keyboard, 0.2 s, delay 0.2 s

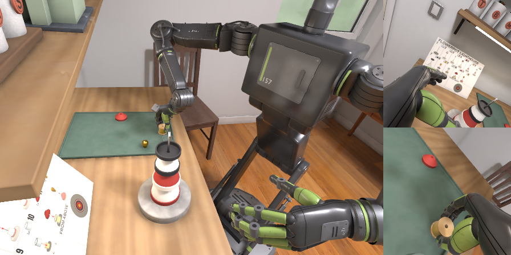R -57 587 780, 0 100 1, -58 -1 82, 30, tips 15 22 124, 24 67 126, 6 67 125, -10 40 63, -21 39 57. L 159 319 248, -59 38 71, 77 0 64, 96, tips 15 12 123, 21 -106 124, 4 -106 125, -13 -107 122, -28 -104 102. Base. Camera 625, 7 59 80, 99 -12 0

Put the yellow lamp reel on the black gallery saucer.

R> r26 s4 q3 x15 thumb -1 -3 1 index 0 1 1 middle 0 2 1 ring 0 0 -3
